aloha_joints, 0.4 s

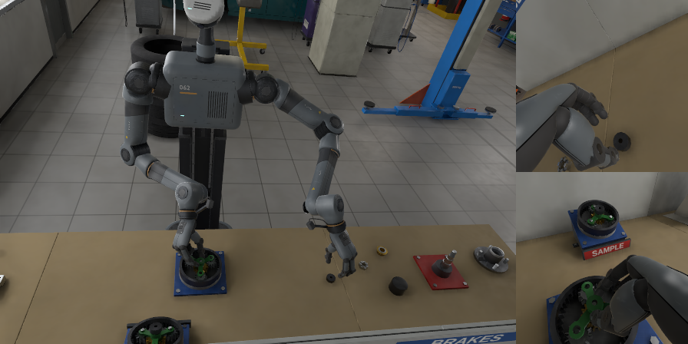R joints 7 11 -46 99 -23 -65 109, 543 -2 70, 32 49 -81, 77 -64 -8, 8, tips 16 30 123, 25 64 125, 6 45 64, -14 43 56. L joints 15 68 -39 94 28 -52 75, 580 465 75, 1 0 -100, -84 -54 -1, 46, tips 17 -15 124, 26 -78 125, 6 -78 125, -13 -40 67. Torso joints 733. Base. Camera 1276 1 1034, -77 16 -62, 10 99 13
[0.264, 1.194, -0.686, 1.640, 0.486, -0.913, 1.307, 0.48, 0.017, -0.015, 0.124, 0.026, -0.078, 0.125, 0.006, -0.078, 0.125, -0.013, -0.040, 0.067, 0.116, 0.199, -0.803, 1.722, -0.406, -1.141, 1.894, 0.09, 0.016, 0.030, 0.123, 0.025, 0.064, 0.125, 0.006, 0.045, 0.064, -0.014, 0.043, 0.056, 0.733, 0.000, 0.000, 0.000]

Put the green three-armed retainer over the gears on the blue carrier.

[0.264, 1.194, -0.685, 1.640, 0.485, -0.913, 1.307, 0.49, 0.017, -0.015, 0.124, 0.026, -0.078, 0.125, 0.006, -0.078, 0.125, -0.013, -0.040, 0.068, 0.111, 0.197, -0.806, 1.696, -0.419, -1.115, 1.909, 0.00, 0.020, 0.044, 0.119, 0.024, 0.049, 0.120, 0.006, 0.045, 0.064, -0.014, 0.043, 0.056, 0.733, 0.000, 0.000, 0.000]
